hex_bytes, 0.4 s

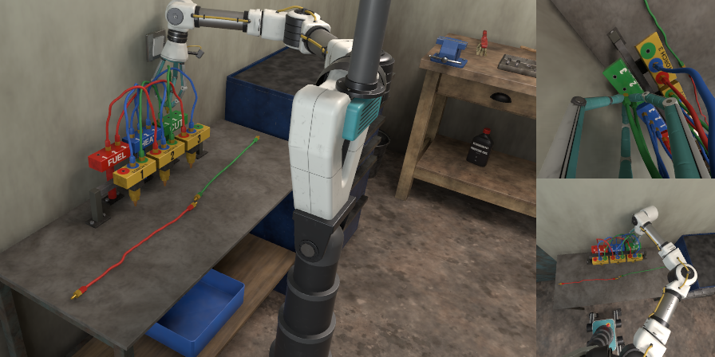R -263 710 1544, -14 98 -10, -7 -12 -99, 8, tips 0 -9 198, 9 7 198, -9 5 198. Base. Camera 929, 4 53 85, 100 -8 0

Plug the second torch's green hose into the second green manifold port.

8247D889680B85A806DF9800800800800800800800800800800800800
